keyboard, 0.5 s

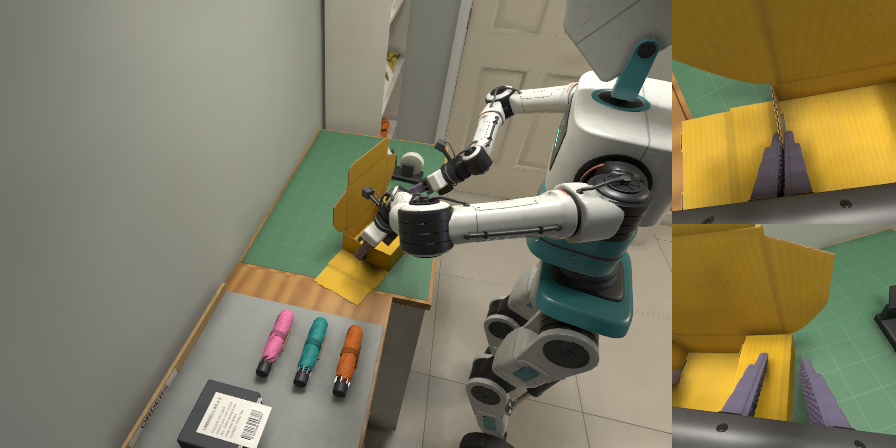R 207 766 1003, -66 69 29, 58 23 78, 44. L 78 832 822, -32 92 24, 60 0 80, 3. Base. Camera 851, 1 66 75, 100 -1 0

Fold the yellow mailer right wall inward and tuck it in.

R> a24 f46 w13 i16 e2 j3 L> a1 z2
